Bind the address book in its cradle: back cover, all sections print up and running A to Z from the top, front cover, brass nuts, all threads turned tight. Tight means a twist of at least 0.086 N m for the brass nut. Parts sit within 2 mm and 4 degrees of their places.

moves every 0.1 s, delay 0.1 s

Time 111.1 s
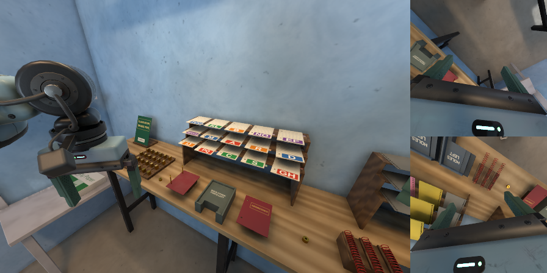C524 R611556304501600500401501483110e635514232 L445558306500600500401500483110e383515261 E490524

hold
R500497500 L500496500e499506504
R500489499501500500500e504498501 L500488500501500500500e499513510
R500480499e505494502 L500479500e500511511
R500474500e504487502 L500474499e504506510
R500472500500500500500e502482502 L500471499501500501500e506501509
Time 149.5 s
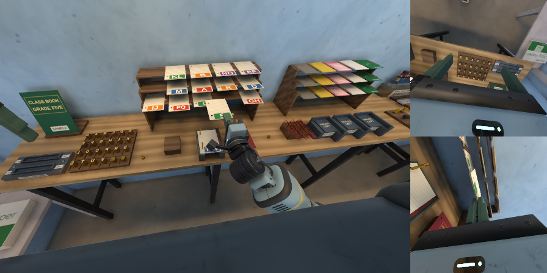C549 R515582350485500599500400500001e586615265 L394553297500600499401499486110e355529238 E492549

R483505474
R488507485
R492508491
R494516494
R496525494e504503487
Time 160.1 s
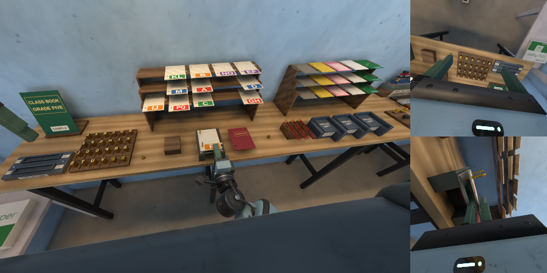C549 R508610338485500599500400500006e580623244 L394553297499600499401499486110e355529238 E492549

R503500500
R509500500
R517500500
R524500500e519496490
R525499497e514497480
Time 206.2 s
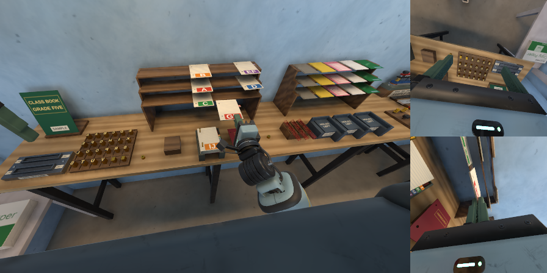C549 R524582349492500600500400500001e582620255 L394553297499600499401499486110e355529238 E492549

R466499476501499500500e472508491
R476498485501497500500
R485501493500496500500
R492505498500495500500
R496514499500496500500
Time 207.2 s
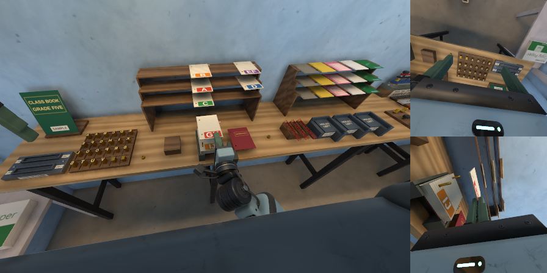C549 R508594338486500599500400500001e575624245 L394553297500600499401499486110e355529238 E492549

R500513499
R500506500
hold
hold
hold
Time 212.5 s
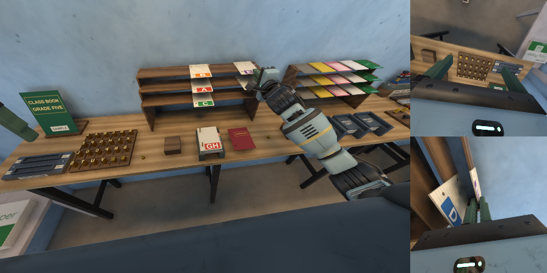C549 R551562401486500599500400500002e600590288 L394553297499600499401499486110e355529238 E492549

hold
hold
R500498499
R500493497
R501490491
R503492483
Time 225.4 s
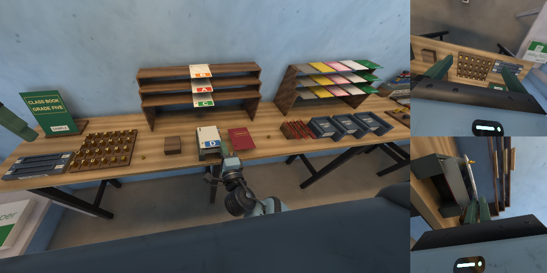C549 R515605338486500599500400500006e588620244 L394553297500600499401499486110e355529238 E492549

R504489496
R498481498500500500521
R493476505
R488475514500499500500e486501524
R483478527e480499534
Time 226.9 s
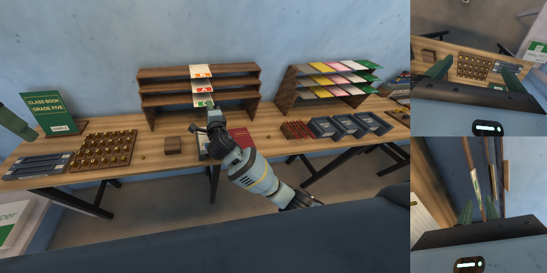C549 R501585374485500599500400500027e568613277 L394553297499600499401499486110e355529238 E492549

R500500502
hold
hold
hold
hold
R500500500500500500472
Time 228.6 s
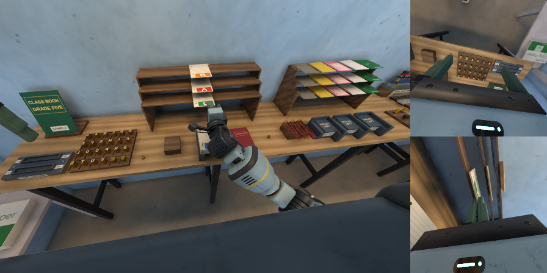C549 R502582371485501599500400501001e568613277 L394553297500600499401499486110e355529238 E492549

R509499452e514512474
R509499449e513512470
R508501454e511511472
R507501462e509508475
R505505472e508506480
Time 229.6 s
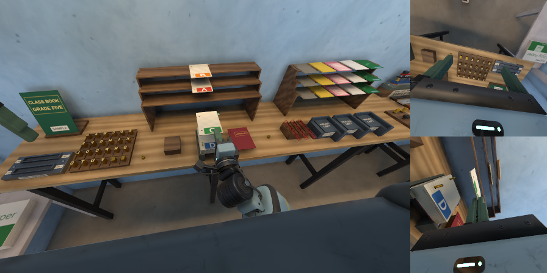C549 R507590339485501599500400501001e578621255 L394553297500600499401499486110e355529238 E492549

R501529498e506501488
R500522499e504501491
R500513499e502500495
hold
hold
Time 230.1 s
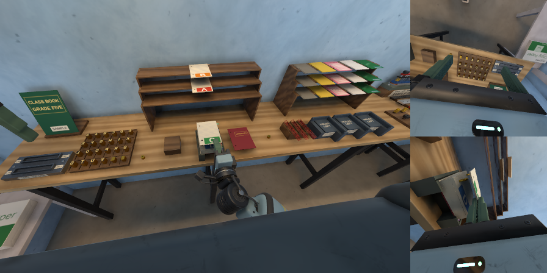C549 R507601338485500599500400500001e581622249 L394553297499600499401499486110e355529238 E492549

hold
R500500500
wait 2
R501500499
R501501499
R501506499500499500500
R500510499
R500508500
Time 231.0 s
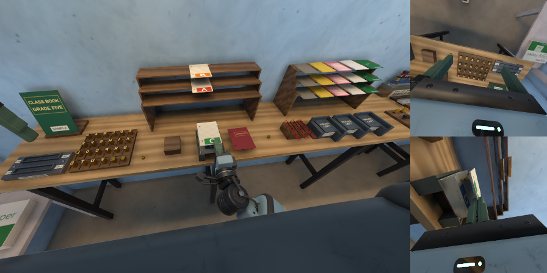C549 R508601338485500599500400500001e582622248 L394553297499600499401499486110e355529238 E492549

R500502500
hold
hold
R500500500500500500510
R500500500500500500507
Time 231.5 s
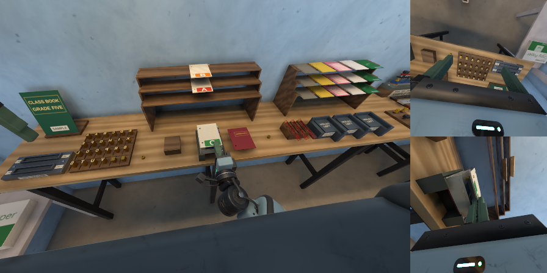C549 R508604338484500599500400500001e582622247 L394553297499600499401499486110e355529238 E492549

R501500500
R506501500
R512500500
R520500500
R525500500
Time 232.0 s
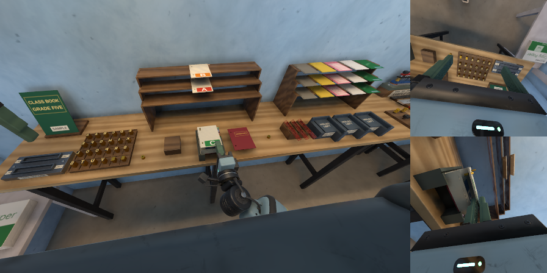C549 R510604338484500599500400500006e585621247 L394553297500600499401499486110e355529238 E492549

R520499498e514497488
R512498496e505500486
R504490495500501500500e499501493
R499480498500501500521e495501504
R495473507500501500500e489502517
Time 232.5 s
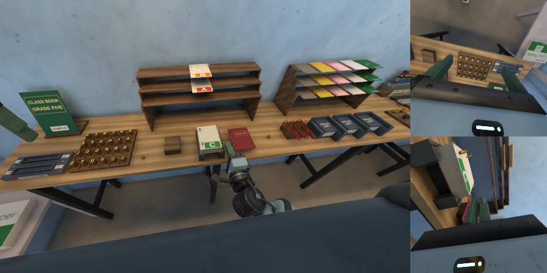C549 R519602336484500599500400500006e591619242 L394553297500600499401499486110e355529238 E492549

R492470518e485501527
R489469530e480498537
R487469537e478495543
R487470540e478492545
R487469541e478489545
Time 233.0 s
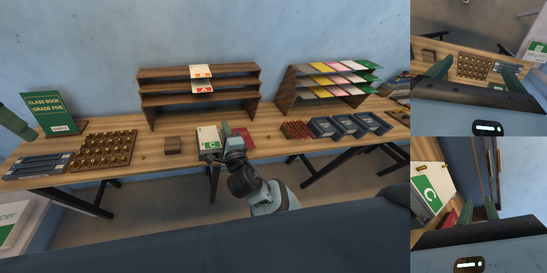C549 R514587347485500599500400500027e582619257 L394553297499600499401499486110e355529238 E492549

R487470540e478486542
R487470540e479482541
R487471541501500500500e480480538
R487473542e480478535
R488479540500500500500e482479530
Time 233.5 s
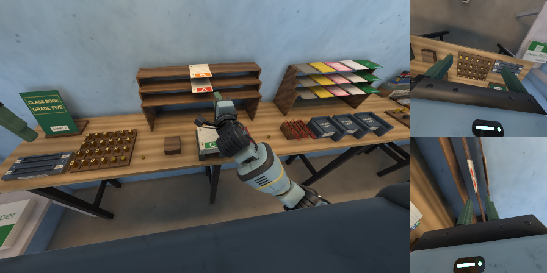C549 R507570369486500599500400500027e571611280 L394553297499600499401499486110e355529238 E492549

R491485538e485481525
R493492538e487483521
R494496535e489484517
R495499527e492488512
R497501517
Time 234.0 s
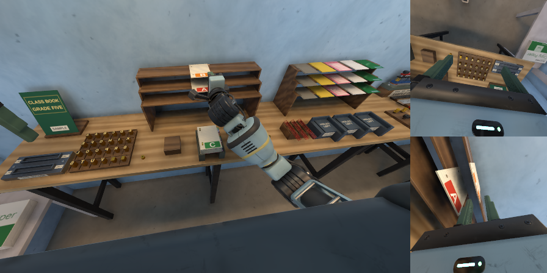C549 R503563388486500599500400500027e562601293 L394553297499600499401499486110e355529238 E492549

R499502508
hold
hold
hold
hold
R500500500500500500472
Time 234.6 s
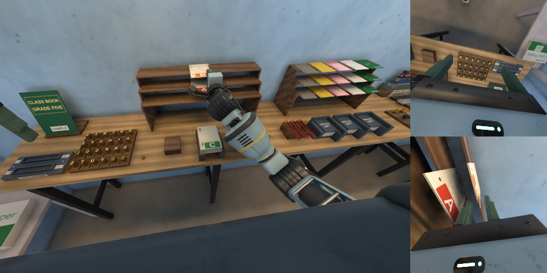C549 R502563395486500599500400500027e561599295 L394553297499600499401499486110e355529238 E492549

hold
hold
hold
R500498499
R500493497
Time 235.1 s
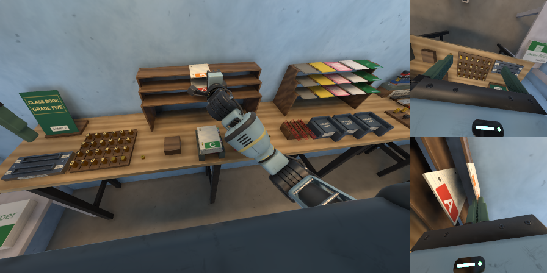C549 R502562395486500599500400500001e561599295 L394553297499600499401499486110e355529238 E492549

R501490491
R503493482
R505497470e511510490
R507498458e514514485
R509499450e514517481
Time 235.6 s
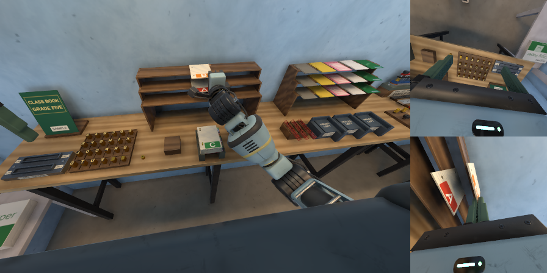C549 R503560387486500599500400500001e563601293 L394553297500600499401499486110e355529238 E492549

R509500448e512518479
R508505450e511518477
R508514453e513519472
R508525458500500499500e516520467
R507535463500500498500e518520462
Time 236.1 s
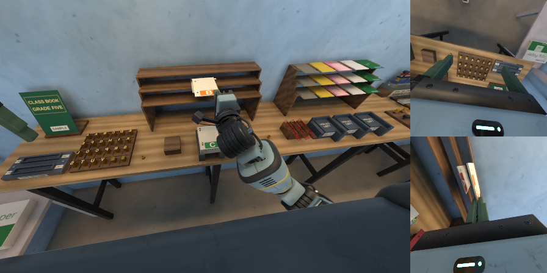C549 R508564358485500599500400500001e570610281 L394553297500600499401500486110e355529238 E492549

R506541466501500498500e519518459
R505542468501500498500e520515458
R504540472e518511462
R503536479500500499500e514507469
R503535487e511504475
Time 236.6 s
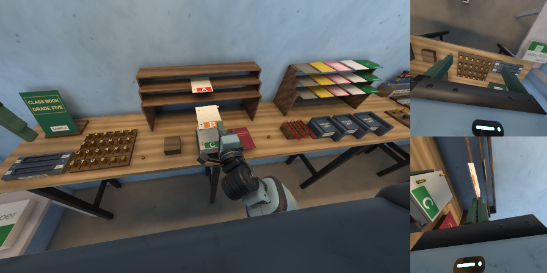C549 R510585341485500599496400499001e580619260 L394553297500600499401499486110e355529238 E492549

R501534493e508502480
R500530496e506502485
R500522498
R500513499
R500505500
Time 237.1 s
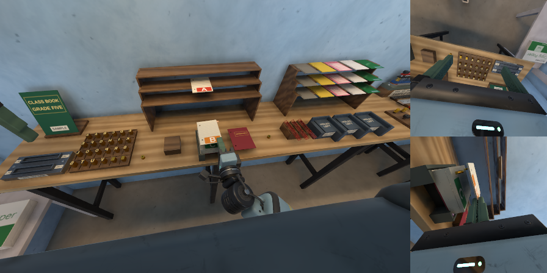C549 R511599338485500599496400499001e585620250 L394553297500600499401499486110e355529238 E492549

hold
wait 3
R500501500
R500502500
R500506500
R500509500
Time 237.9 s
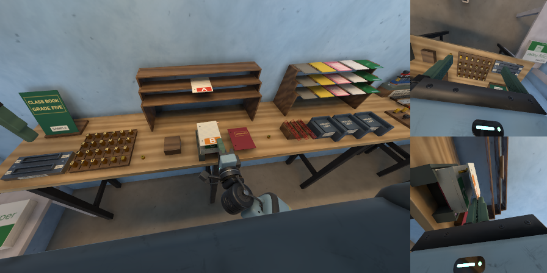C549 R511600338485500599496400499001e585621249 L394553297499600499401499486110e355529238 E492549

R500507500
hold
hold
hold
R500500500500500500510
R500500500500500500507
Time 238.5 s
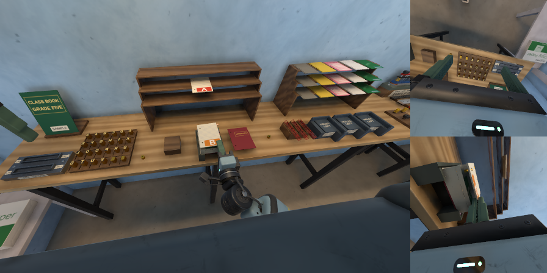C549 R511603338485500599496400499001e585621248 L394553297499600499401499486110e355529238 E492549

hold
hold
R503500500
R509500500
R515500500
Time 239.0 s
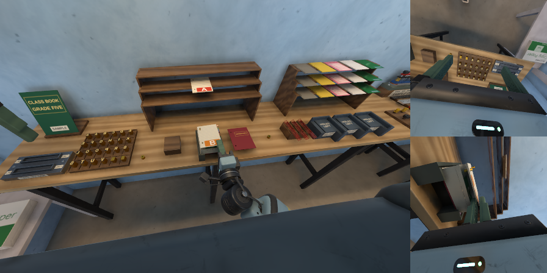C549 R511603338485500599496400499006e585621248 L394553297500600499401499486110e355529238 E492549

R518500498e519493498
R515497496
R508493496500500501500
R501485499500500502500
R496476503499500503500
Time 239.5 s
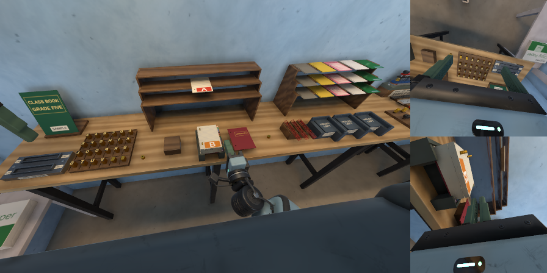C549 R518602337485500599496400499006e592618246 L394553297499600499401499486110e355529238 E492549

R492471514499500503521e486500522
R488472528e481498534
R485474539e477496540
R484474543e475493543
R484473543e476489542
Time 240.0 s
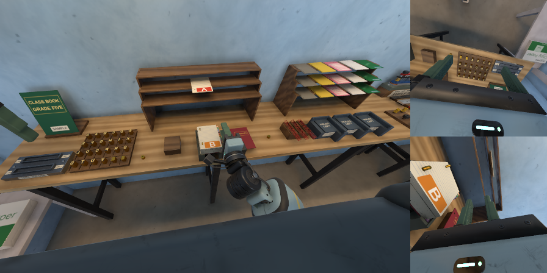C549 R513588347485500599500400500027e584618259 L394553297499600499401499486110e355529238 E492549

R484474544501500500500e477486541
R485478543e479484536
R488483542e481484531
R490489539e484485526
R492495538e486486522
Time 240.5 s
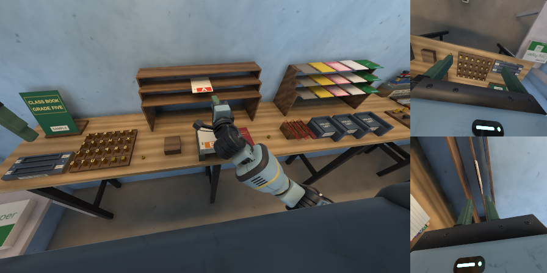C549 R506576371485500599500400500027e573610280 L394553297499600499401499486110e355529238 E492549

R494498532e489488517
R496499523
R498501513
hold
hold
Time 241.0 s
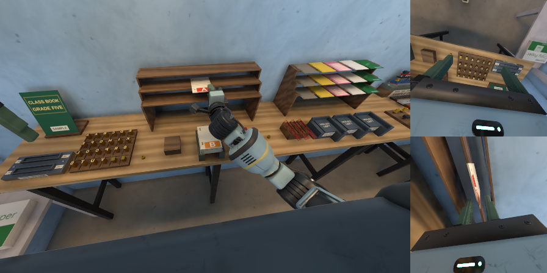C549 R503574385485500599500400500027e567605288 L394553297499600499401499486110e355529238 E492549

hold
hold
hold
R500500500500500500472
hold
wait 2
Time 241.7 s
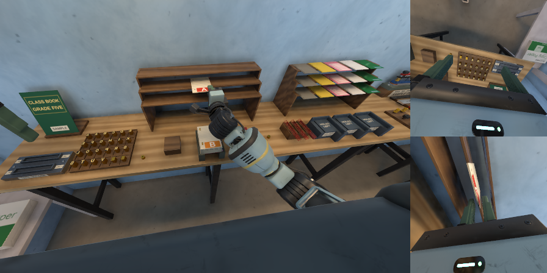C549 R503574386485500599500400500010e567605288 L394553297499600499401499486110e355529238 E492549

hold
hold
R500498499
R500493498
R502490492
R503492483
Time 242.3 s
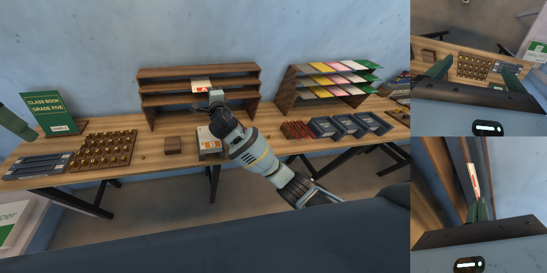C549 R503573385485500599500400500001e567605288 L394553297499600499401499486110e355529238 E492549

R505497472e510507490
R506499461e513511485
R508499454e514513480
R509500450e513514477
R509503451500500499500e513514475
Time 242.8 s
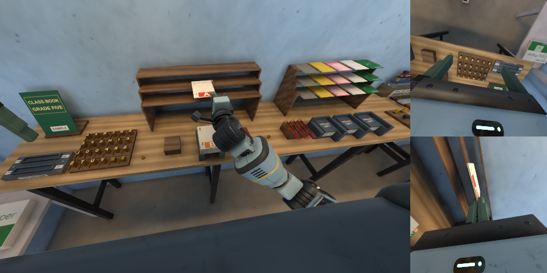C549 R506571368485500599500400500001e572609282 L394553297500600499401499486110e355529238 E492549

R508510453500500498500e513514472
R508519458501500497500e515513469
R507531465501500495500e518512466
R505537473501500495500e518509467
R503535481501500496500e515506473
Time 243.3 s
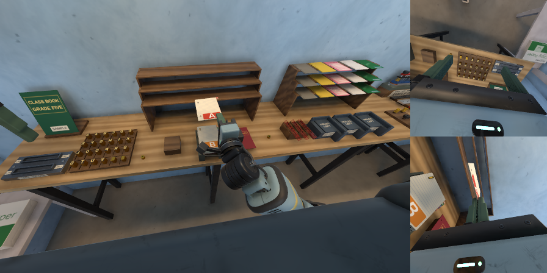C549 R510579345485500599495400500001e581616266 L394553297500600499401499486110e355529238 E492549

R502534488e511504478
R501533493e508503482
R500528496
R500521498
R500513499
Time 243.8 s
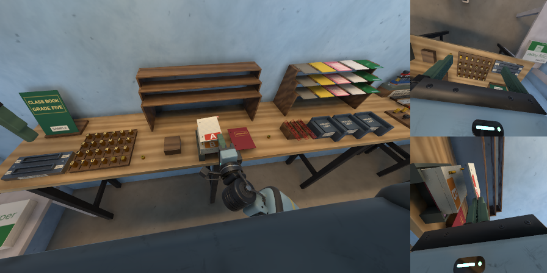C549 R511596339485500599492400499001e587619254 L394553297500600499401499486110e355529238 E492549

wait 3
R500500500
hold
hold
R500500499
R499501499
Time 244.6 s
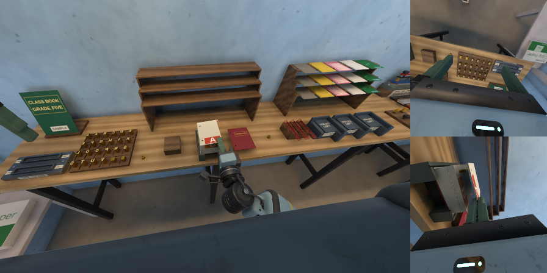C549 R511599338485500599492400499001e587619253 L394553297499600499401499486110e355529238 E492549

R499505499
R500509499
R500507499
R500503500
hold
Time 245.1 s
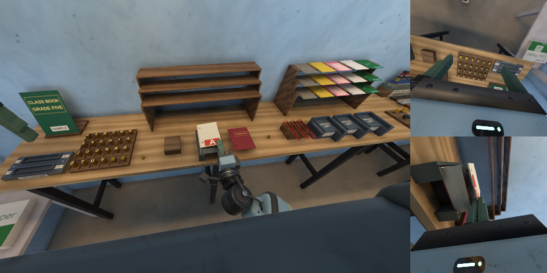C549 R511602338485500599491400499001e587619251 L394553297499600499401499486110e355529238 E492549

hold
R500500500500500499510
R500500500500500499507
hold
hold
R501500500
